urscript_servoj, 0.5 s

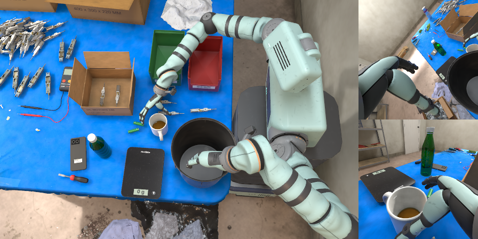R joints 67 42 -69 88 -108 31 -143, 538 18 88, -26 62 -74, 92 38 0, 81, tips 12 -23 97, 18 102 96, 3 102 98. L joints 57 137 -5 122 156 -90 62, 322 301 491, 0 0 -100, -100 0 0, 81, tips 13 10 103, 18 -89 104, 3 -89 105. Torso joints 217. Camera 359 514 1361, 6 -37 -93, -100 -8 -3
servoj([1.1655, 0.7324, -1.2011, 1.5393, -1.8917, 0.5439, -2.4994]) # right
rq_move(0) # right
set_thumb([0.012, -0.023, 0.097]) # right
set_index([0.018, 0.102, 0.096]) # right
set_middle([0.003, 0.102, 0.098]) # right
servoj([0.9964, 2.3828, -0.0791, 2.1207, 2.7193, -1.5715, 1.0853]) # left
rq_move(0) # left
set_thumb([0.013, 0.010, 0.103]) # left
set_index([0.018, -0.089, 0.104]) # left
set_middle([0.003, -0.089, 0.105]) # left
set_torso([0.217])

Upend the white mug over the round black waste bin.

servoj([1.1417, 0.6877, -1.2154, 1.5105, -1.9303, 0.5117, -2.4704]) # right
set_thumb([0.013, -0.012, 0.101]) # right
set_index([0.018, 0.089, 0.102]) # right
set_middle([0.003, 0.093, 0.102]) # right
servoj([0.9973, 2.3825, -0.0804, 2.1209, 2.7189, -1.5715, 1.0852]) # left
